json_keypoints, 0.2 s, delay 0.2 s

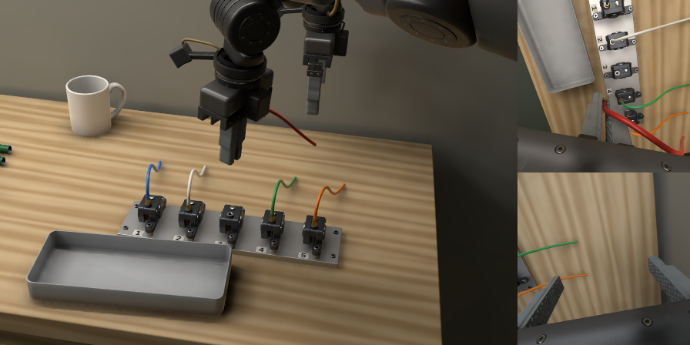R 579 -256 151, 0 0 -100, 0 -100 0, 110. L 675 33 188, 8 -4 -100, -40 -92 0, 7. Camera 507 918 753, 12 -82 -55, -99 -17 4
{"right": {"points": [579.1, -256.5, 270.8, 579.0, -191.5, 150.8, 579.0, -321.5, 150.8]}, "left": {"points": [665.4, 37.2, 307.4, 669.3, 20.4, 187.9, 680.0, 44.9, 187.8]}}

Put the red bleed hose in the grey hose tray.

{"right": {"points": [579.0, -256.8, 270.7, 579.0, -191.8, 150.7, 579.0, -321.8, 150.7]}, "left": {"points": [669.5, 49.6, 299.4, 670.6, 40.6, 179.3, 688.8, 48.8, 180.5]}}
